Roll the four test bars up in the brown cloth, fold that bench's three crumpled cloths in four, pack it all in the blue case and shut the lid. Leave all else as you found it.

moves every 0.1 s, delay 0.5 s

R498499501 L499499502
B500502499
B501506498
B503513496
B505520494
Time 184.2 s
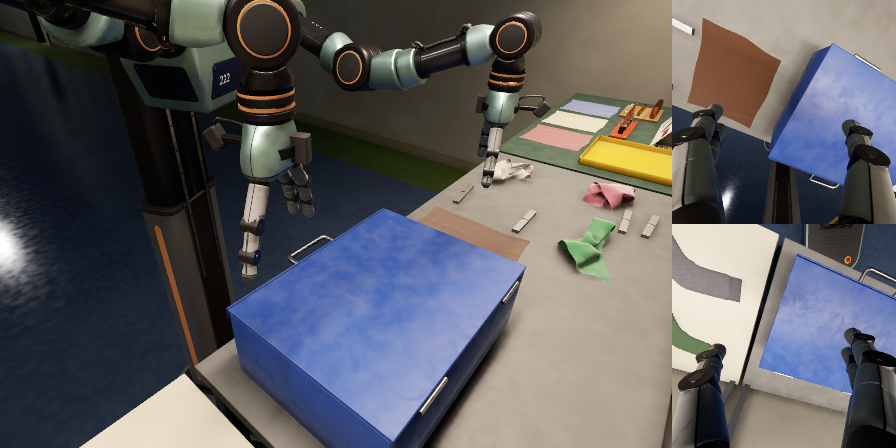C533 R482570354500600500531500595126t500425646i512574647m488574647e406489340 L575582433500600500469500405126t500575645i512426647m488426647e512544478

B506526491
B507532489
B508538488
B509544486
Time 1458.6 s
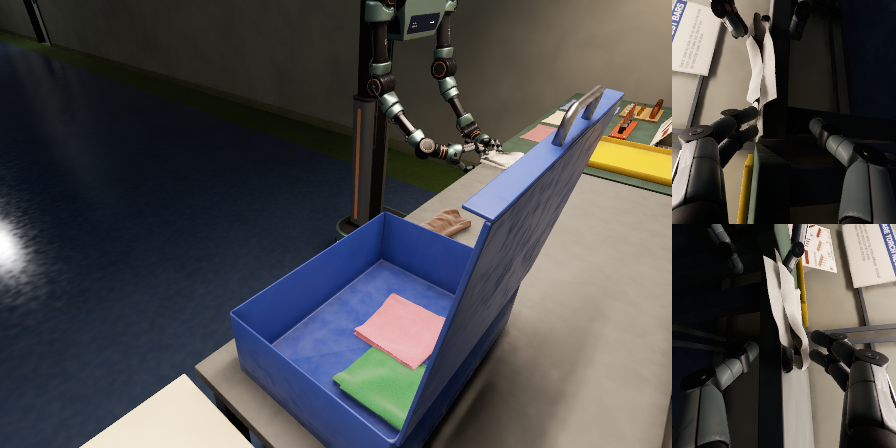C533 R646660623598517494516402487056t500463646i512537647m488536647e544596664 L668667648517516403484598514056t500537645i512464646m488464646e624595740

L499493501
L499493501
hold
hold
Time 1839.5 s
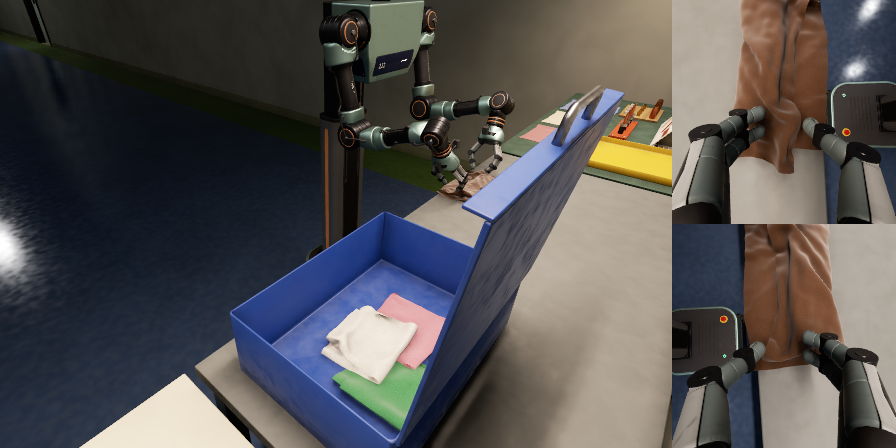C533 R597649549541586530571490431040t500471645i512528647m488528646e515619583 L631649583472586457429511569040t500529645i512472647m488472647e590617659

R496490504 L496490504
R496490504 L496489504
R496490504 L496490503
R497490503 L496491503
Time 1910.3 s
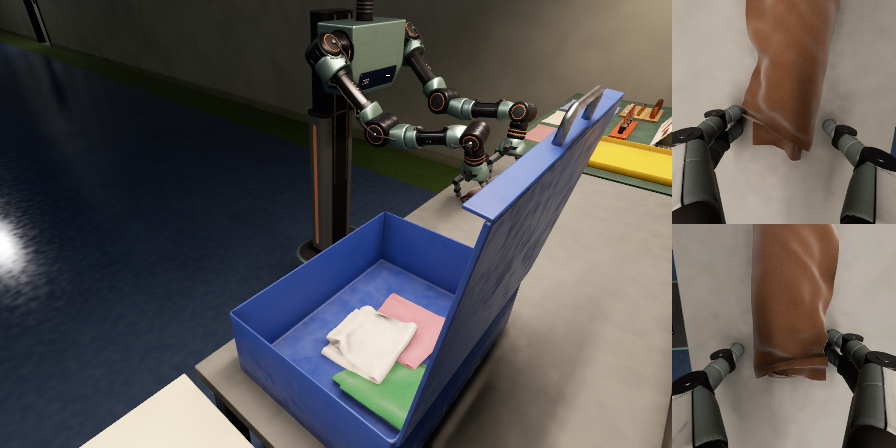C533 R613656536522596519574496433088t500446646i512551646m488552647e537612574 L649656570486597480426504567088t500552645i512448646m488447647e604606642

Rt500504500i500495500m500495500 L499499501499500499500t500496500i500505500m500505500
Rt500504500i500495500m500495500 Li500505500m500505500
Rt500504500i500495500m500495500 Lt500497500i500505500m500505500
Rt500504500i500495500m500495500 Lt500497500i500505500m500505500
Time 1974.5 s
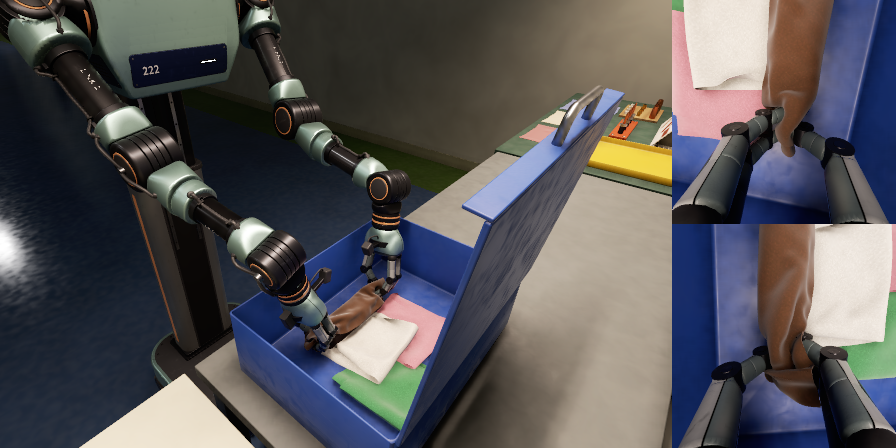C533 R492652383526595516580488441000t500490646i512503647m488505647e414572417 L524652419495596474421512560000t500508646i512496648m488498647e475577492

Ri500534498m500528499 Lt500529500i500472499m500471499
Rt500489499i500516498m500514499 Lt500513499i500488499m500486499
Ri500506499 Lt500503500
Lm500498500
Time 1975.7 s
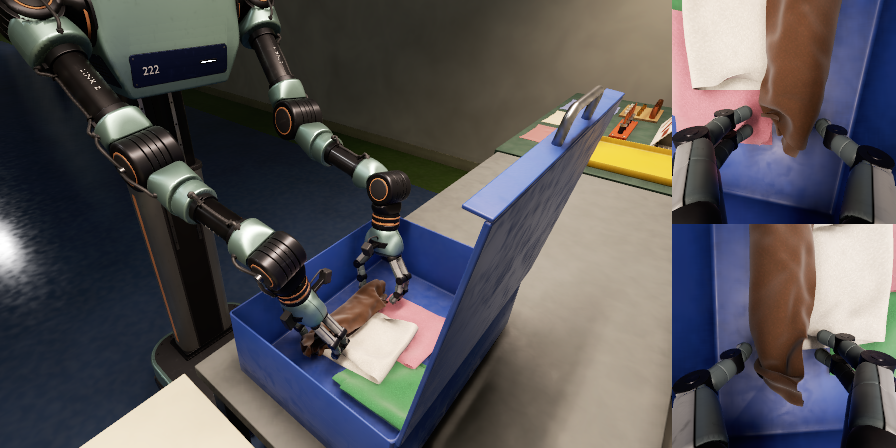C533 R492652383526595516580488441070t500456645i512544646m488543646e414572417 L524652419495596474421512560070t500544645i512457646m488457647e475577492

hold
hold
L499498501
R499498500
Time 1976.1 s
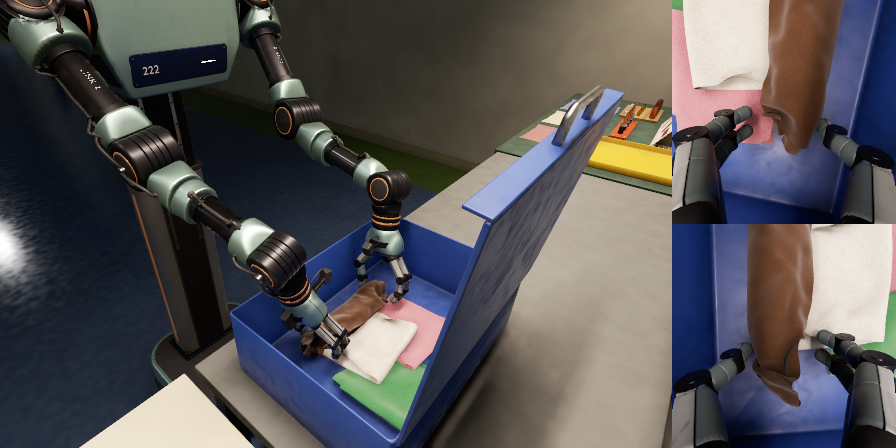C533 R492652383526595516580488441070t500456645i512543646m488543646e414572417 L524652419495596474421512560070t500544645i512457646m488457647e475577492

hold
L500498501
R498497500 L500497501
L500496501
R498496500 L500496502
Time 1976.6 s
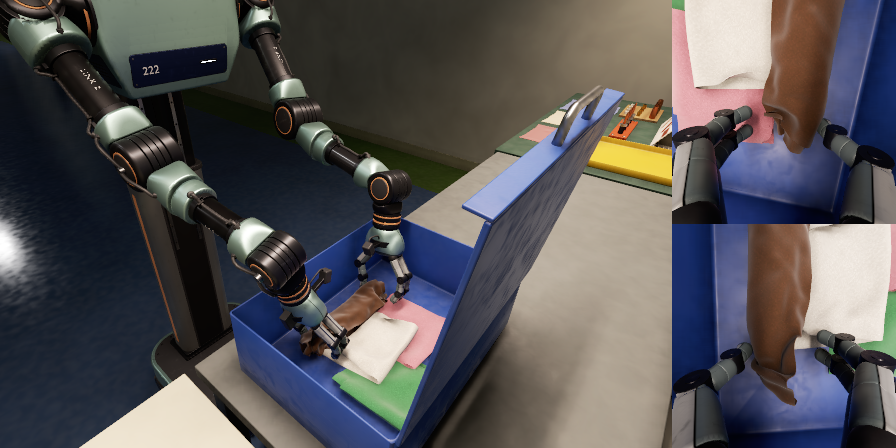C533 R492651382526595516580488441070t500456645i512543646m488543646e414572417 L525652419495596474421512560070t500544645i512457646m488457647e475577492

R499496499 L501496502
R498495499 L501496502
R498495499 L501496501
R498496499 L501496501
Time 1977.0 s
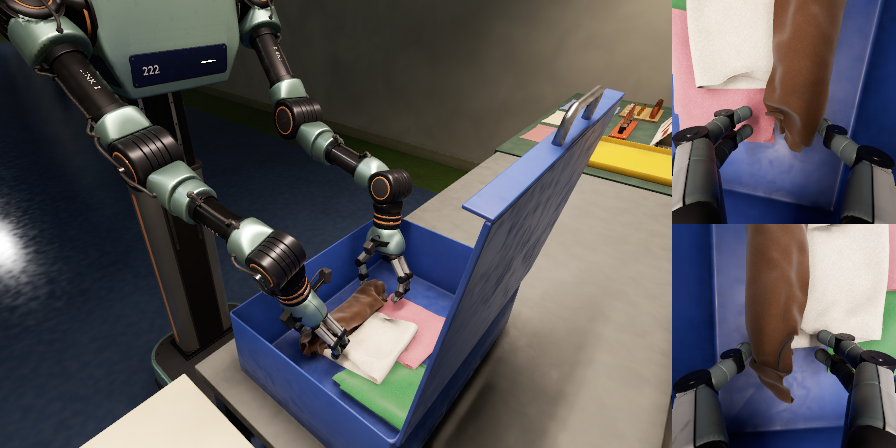C533 R492651382526595516580488441070t500456645i512543646m488543646e414572416 L525651419495596474421512560070t500544645i512457646m488457647e475577492

R498495499 L501495502
R498492499 L501492502
R499489500 L500489502
R499487500 L500487501
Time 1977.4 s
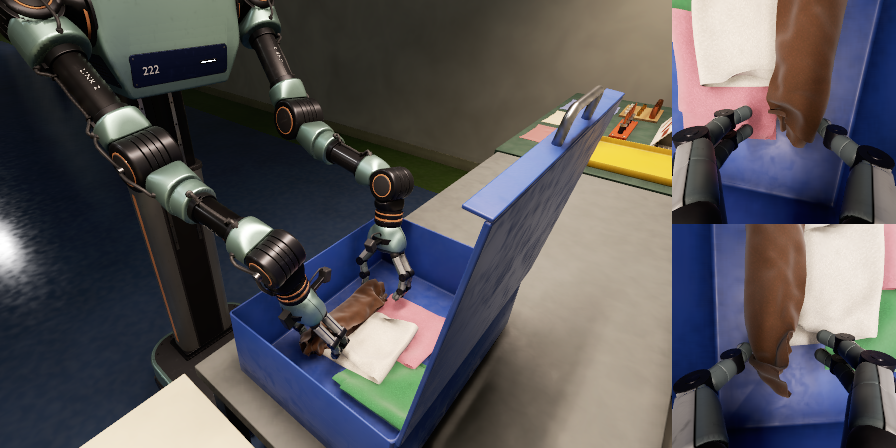C533 R492650381526595516580488441070t500456645i512543646m488543646e414572416 L526650419495596474421512560070t500544645i512457646m488457647e476577493

R499486500 L500487501
R498486500 L500486501
R499486500 L500485501
R499486500 L500486501
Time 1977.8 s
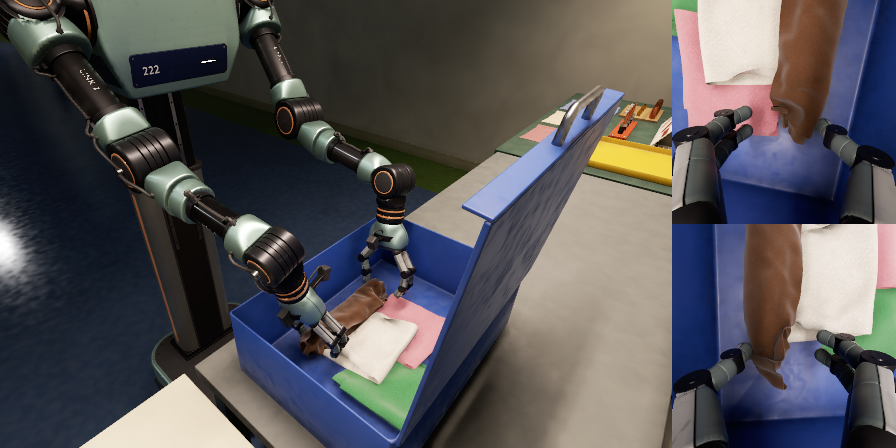C533 R492647380526595516580488441070t500456645i512543646m488543646e413573416 L527647420495596474421512560070t500544645i512457646m488457647e476577493

R499485500 L500486501
R499486500 L500486501
R499487500 L500487501
R499492500 L500491501
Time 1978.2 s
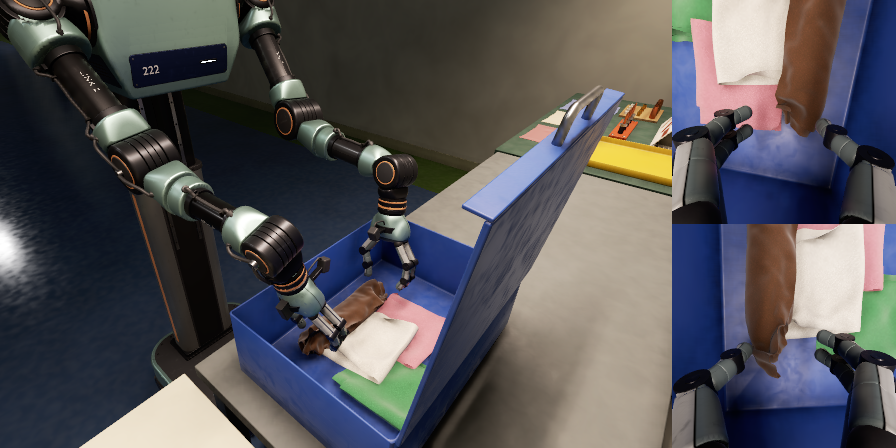C533 R492642380526595516580488441070t500456645i512543646m488543646e412574417 L527642420495596474421512560070t500544645i512457646m488457647e475578493

hold
hold
hold
hold
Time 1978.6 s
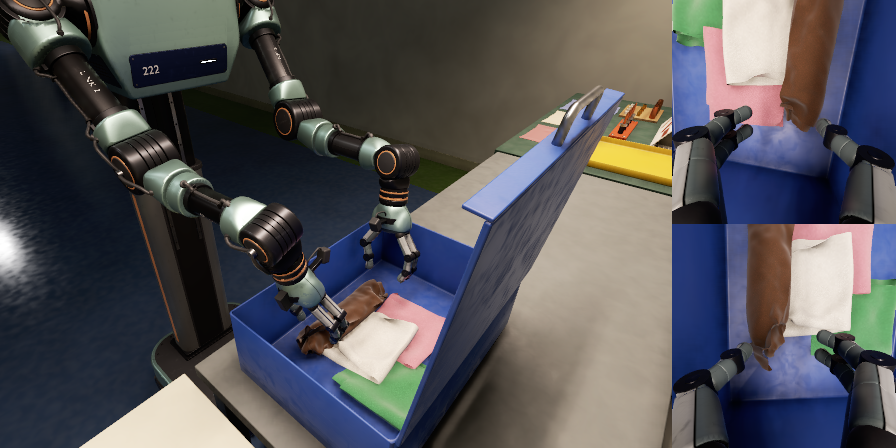C533 R492636379526595516580488441070t500456645i512543646m488543646e412574418 L527637420495596474421512560070t500544645i512457646m488457647e475578493

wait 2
R500489500 L500490500
R501480499 L501481499
R501476499 L501476498
R501478499 L500478499
R501477499 L501478499
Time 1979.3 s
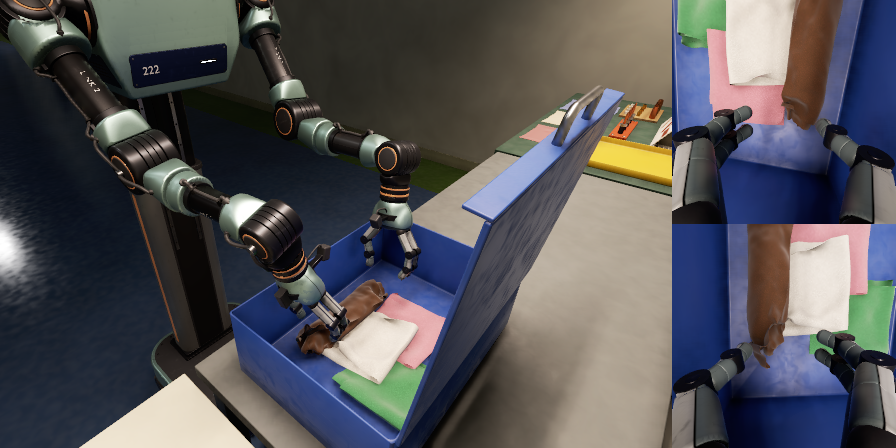C533 R492636379526595516580488441070t500456645i512543646m488543646e412574418 L528636420495596474421512560070t500544645i512457646m488457647e475578493

R501476499500500499500 L502476499
R502477498499501498500 L503476499498501499500
R502477496499502496500 L504477499496502498500
R502476496498502494500 L505477499494503497500
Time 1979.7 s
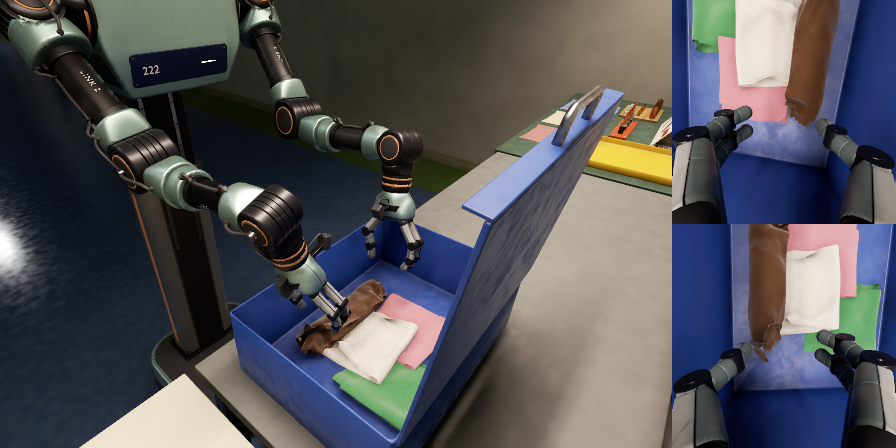C533 R492628379526595516580488441070t500456645i512543646m488543646e413573417 L528628419495596474421512560070t500544645i512457646m488457647e476577492

R501477495497502494500 L505476498493504497500
R502477495497502494500 L506476498492504497500
R502477494497503493500 L506477498492503497500
R503477494497503493500 L507477499492503497500
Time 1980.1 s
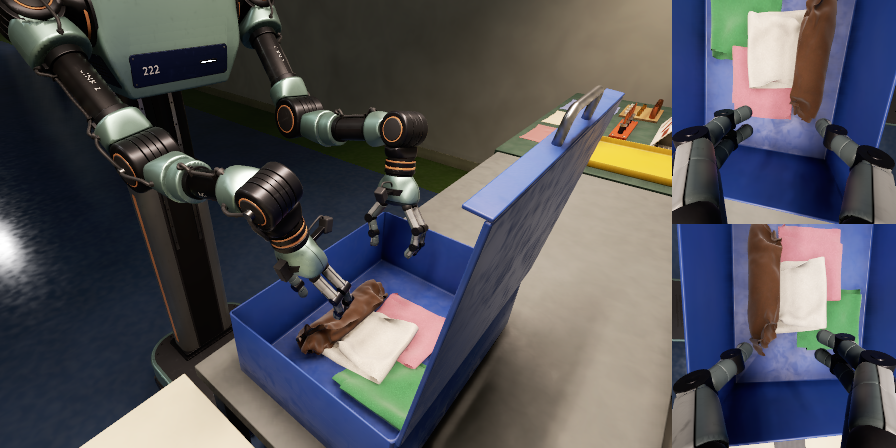C533 R494618377529594515578485440070t500456645i512543646m488543646e414573417 L530618418496596471422515561070t500544645i512457646m488457647e477576492

R502478495497502493500 L506478499493504498500
R501485498 L503485499495503498500
hold
L499499501500500500500
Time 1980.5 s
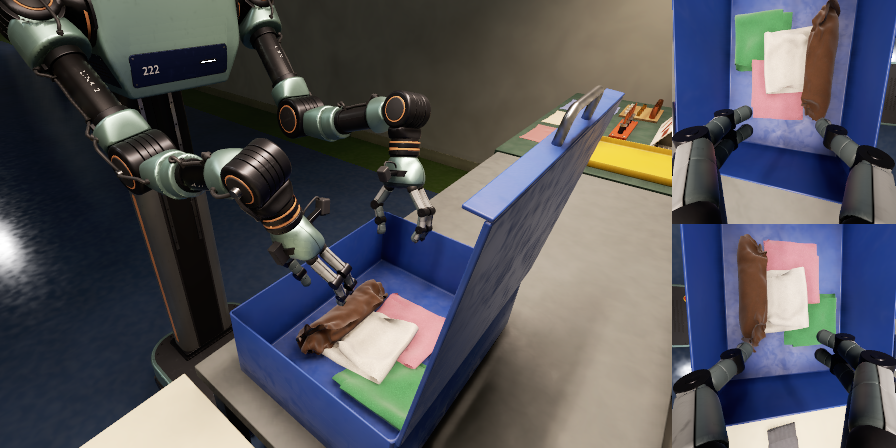C533 R495609375539592510574475438070t500456645i512543646m488543646e412574418 L533609417498592461426525562070t500544645i512457646m488457647e478576493

hold
R499497500499501499500t500504500i500495500m500496500 L499499502t500504500i500496500m500496500
R496487499497501498500t500512500i500488500m500488500 L499497510500500499500t500512500i500487500m500488500
R492476498496501497500t500512500i500488500m500488500 L498495519499500498500t500517500i500479500m500480500
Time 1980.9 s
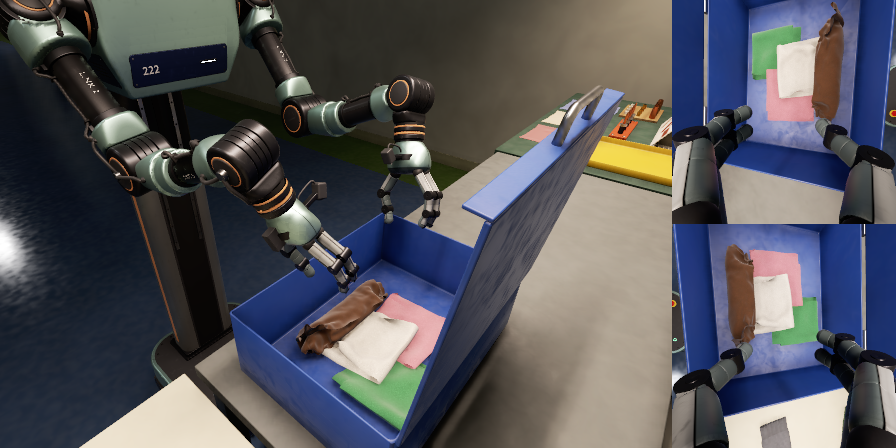C533 R496603373544589507572469437070t500456645i512543646m488543646e411575418 L534603416499589455429531563070t500544645i512457646m488457647e480576495

R490470498496500497500t500512500i500488500m500488500 L498494524499499498500t500525500i500474500m500477500
R490470498495501497500t500504500i500497500m500497500 L498494524499499498500t500520500i500480500m500480500
R491470497495501496500t500508498i500494499m500494499 L499494524t500514499
R491470497495501496500t500503500i500497500m500497500 L499495524500500498500
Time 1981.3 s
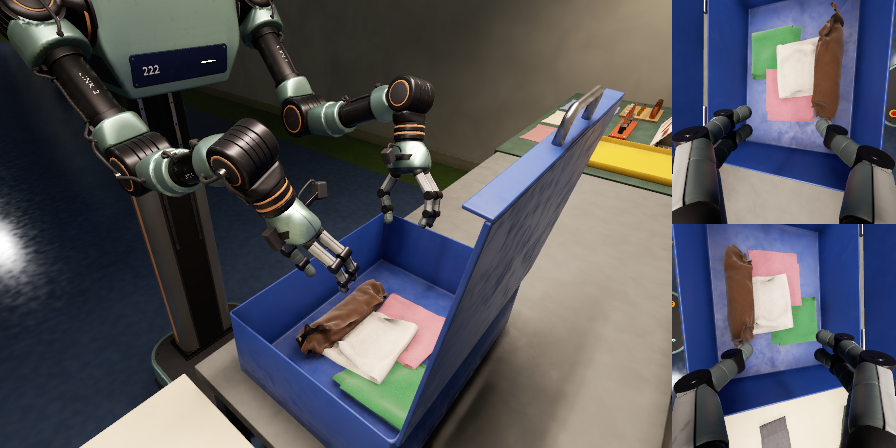C533 R496601372545589505571467437062t500460645i512539646m488539647e411575418 L535603418500589455429531563078t500548646i512453647m488453647e480577496

R491470495496500496500t500504500i500496500m500495500 L499495523500500498500t500502500i500499500m500499500
R492471494496500497500t500502501i500496501 L498494523499500498500
R495472490496501497500t500506499i500496499m500495499 L499494524499500498500
R498473486496501498500t500517495i500487497m500487497 L499494524500500498500
